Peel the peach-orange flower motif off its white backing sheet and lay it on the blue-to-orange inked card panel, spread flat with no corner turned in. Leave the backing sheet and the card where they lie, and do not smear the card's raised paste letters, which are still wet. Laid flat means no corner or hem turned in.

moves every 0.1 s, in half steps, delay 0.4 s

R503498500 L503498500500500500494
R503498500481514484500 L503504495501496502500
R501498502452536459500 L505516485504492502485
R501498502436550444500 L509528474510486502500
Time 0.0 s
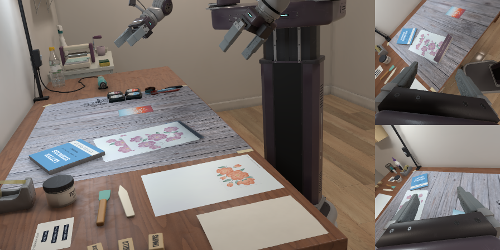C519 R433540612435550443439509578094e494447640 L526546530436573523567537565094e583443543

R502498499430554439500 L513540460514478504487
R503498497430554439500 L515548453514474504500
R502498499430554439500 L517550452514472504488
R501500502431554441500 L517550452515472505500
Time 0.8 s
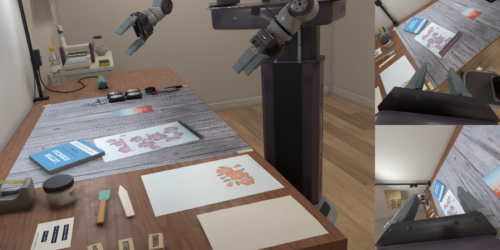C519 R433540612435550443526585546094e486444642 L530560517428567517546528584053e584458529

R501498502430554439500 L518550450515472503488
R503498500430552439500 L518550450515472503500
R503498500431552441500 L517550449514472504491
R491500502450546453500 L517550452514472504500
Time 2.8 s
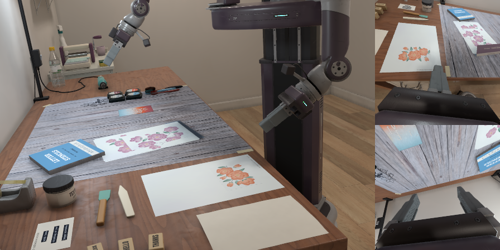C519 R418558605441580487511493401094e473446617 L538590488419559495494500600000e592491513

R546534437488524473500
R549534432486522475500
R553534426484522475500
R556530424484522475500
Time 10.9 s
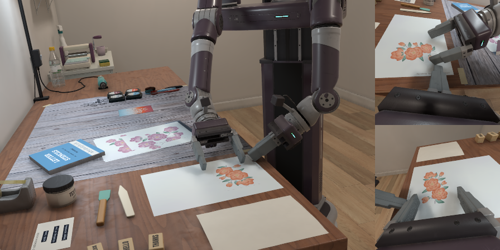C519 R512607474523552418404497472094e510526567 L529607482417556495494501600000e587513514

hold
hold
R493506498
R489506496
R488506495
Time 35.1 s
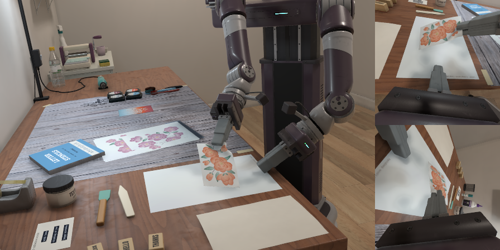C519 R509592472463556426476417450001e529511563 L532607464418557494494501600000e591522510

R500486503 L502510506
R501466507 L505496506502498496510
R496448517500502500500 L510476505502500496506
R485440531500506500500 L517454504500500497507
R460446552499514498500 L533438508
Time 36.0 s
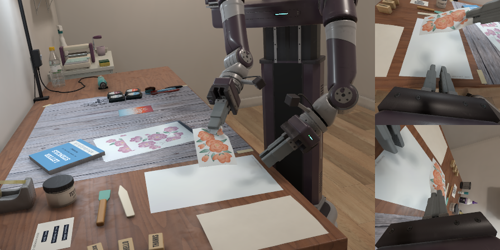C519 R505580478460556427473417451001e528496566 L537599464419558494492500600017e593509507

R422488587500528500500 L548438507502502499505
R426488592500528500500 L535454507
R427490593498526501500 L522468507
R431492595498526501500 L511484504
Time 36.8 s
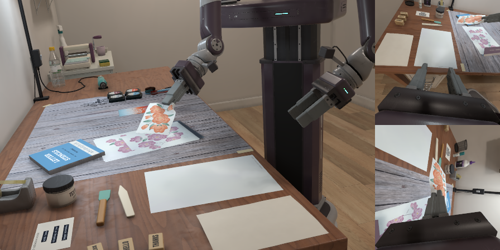C519 R473574514438555444457416466001e517482580 L555577466419559494493500600050e604485506

R452496607498528501500
R454496607498528501500
R457498610498528501500
R462500613498530501500
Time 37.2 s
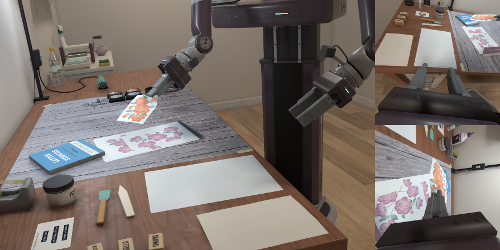C519 R461573536428554456451416476001e512478587 L555577466419559495493500600050e604485506

R467502612498530501500
R471504614500530503500
R475504616500530503500
R481506616498532501500
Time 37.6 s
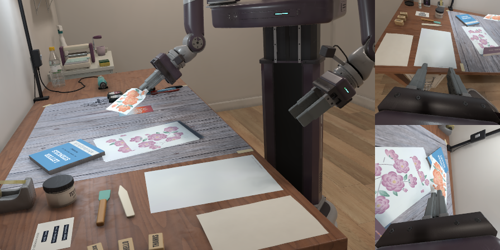C519 R452572559421554471448416487001e506475591 L554577466419559495493500600050e604485506

R484508616498532501500
R489510617500532503500
R493510619500532503500
R498512618498532501500
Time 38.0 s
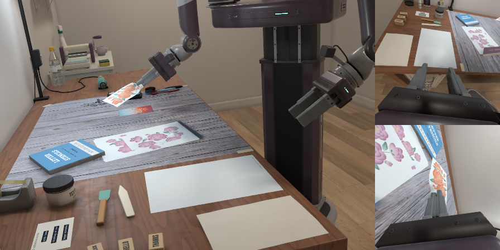C519 R446574586416553490447415502001e500474595 L554577466419559495493500600050e604485506

R502514614498532501500
R507516607500532503500
R509516594500528503500
R509510569500522503500
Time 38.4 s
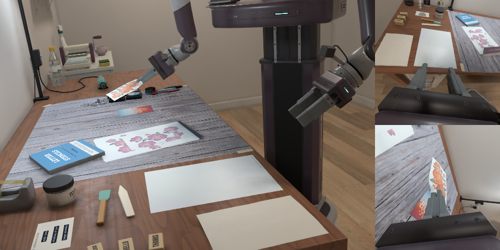C519 R445577610415553509449415514001e492477603 L554577466419559495493500600050e604485506

R506506547500516503500
R505502525
R502500509500502500500
hold
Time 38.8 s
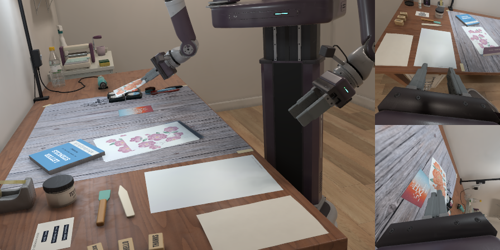C519 R446579627417551522453415523001e486481610 L554577466419559495493500600050e604485506

hold
hold
hold
R503498503
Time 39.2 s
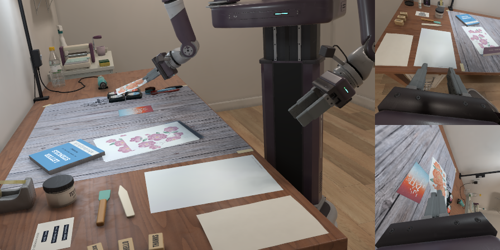C519 R446580630418551525454414524001e486482612 L554577466419559495493500600050e604485506

R502496506
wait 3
R498516501e488518495
R497534503e475538492
R494548502
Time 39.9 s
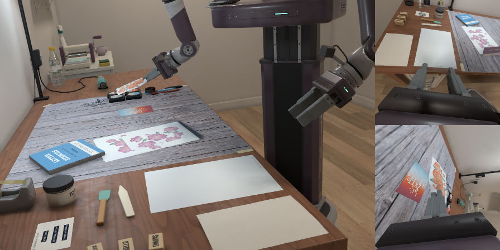C519 R447579630418551525454414524001e486482612 L554577466419559495493500600050e604485506

R494554502
R495558504
R498556504
R501548502499498498500
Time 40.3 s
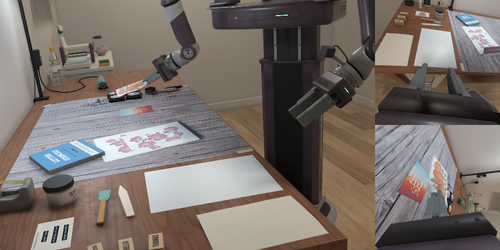C519 R446585630418551525454414524001e482489611 L554578466419559494493500600050e604485506

R504540502
R505532503
R507526502
R506522500
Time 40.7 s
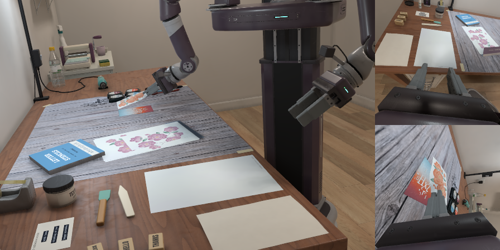C519 R444597631418551525455414524001e481501612 L554577466419559494493500600050e604485506

R504516502
R501508502
hold
hold
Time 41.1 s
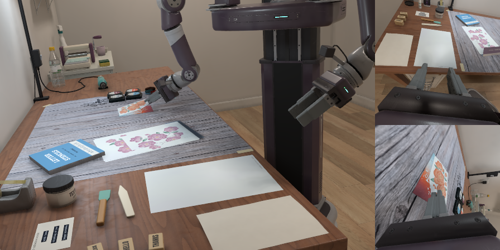C519 R445604631418551525454414524001e482508613 L554577466419559495493500600050e604485506

R501498502
R501498502500500500511
R497494503499500496500e472494495
R495490504496500493508
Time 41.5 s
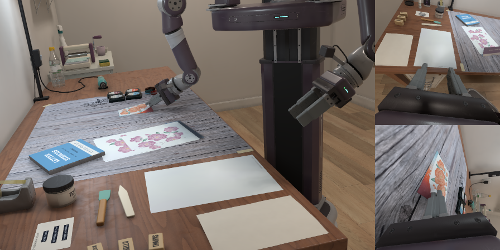C519 R446606631418551525454415524001e482509613 L554577466419559495493500600050e604485506

R494492505495500488500
R494494505495500485504
R495496504496500483500
R500498503496500483500
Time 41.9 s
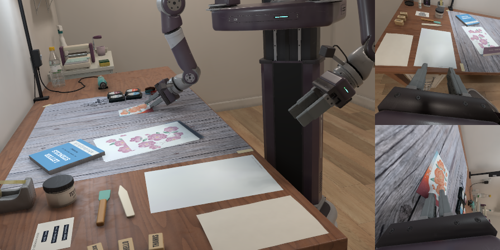C519 R445605631419553524452416525020e478507613 L554577466419559495493500600050e604485506

R511498504497500490500
R522498505
R531500502499500498500
R533496501499500498510
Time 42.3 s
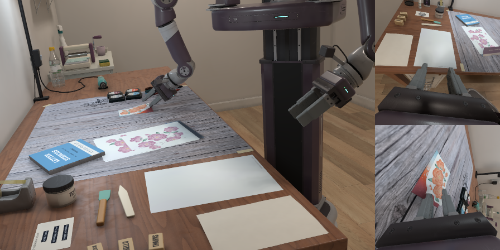C519 R444604631425563522443423527024e475500616 L554577466419559495493500600050e604485506

R532478504
R532458507500500500515
R528436508
R525422508501500504515
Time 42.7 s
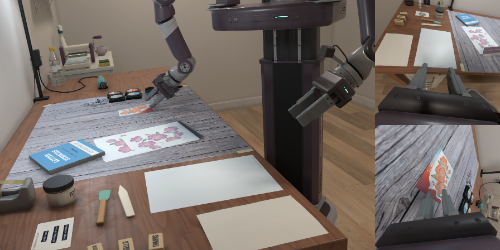C519 R449604632428566521440425528026e476499616 L554577466419559495493500600050e604485506

R525418508
R522422507501500504506
R516442507e489458491 Le501500502
R511460507
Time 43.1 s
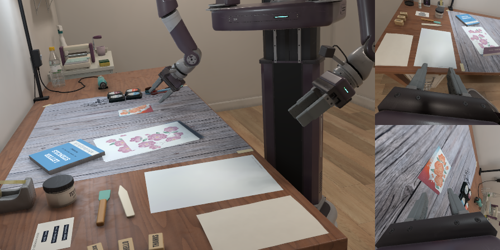C519 R457591633428566521440425528064e478488616 L554577466419559495493500600050e604485506

R504480505
hold
hold
Re502502496 Le499496493
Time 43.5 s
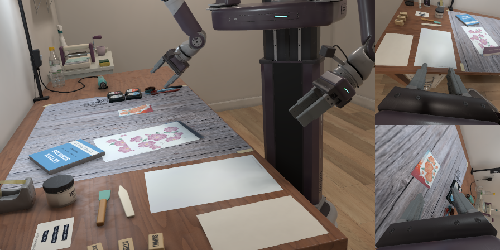C519 R460579634427565521441424528070e478477615 L555577466419559495493500600050e604485506

hold
hold
hold
hold
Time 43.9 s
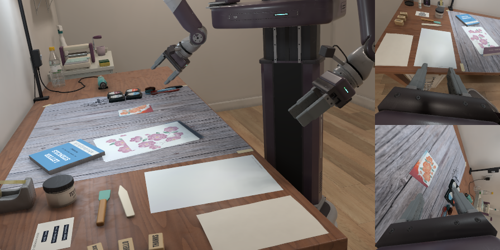C519 R461577634426564521442424528070e478477615 L554577466419559495493500600050e604485505

hold
hold
hold
hold
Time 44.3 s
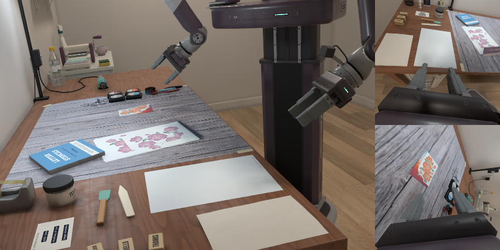C519 R461577634426564522442424528070e478477615 L554578466419559495493500600050e604485505

hold
hold
hold
hold
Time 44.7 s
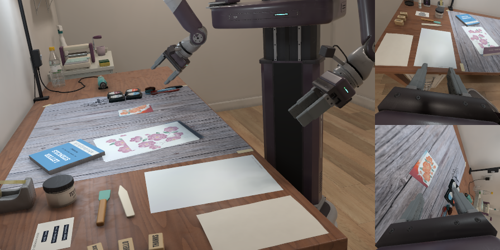C519 R461577634426564522442424528070e478477615 L554577466419559495493500600050e604485505

hold
hold
hold
hold
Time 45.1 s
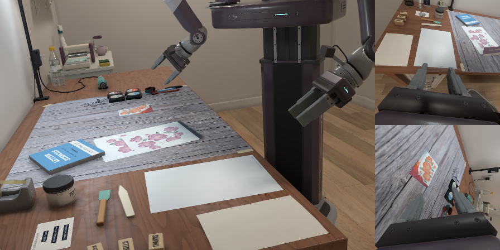C519 R461577634426564522442424528070e478477615 L554577466419559495493500600050e604485505

done
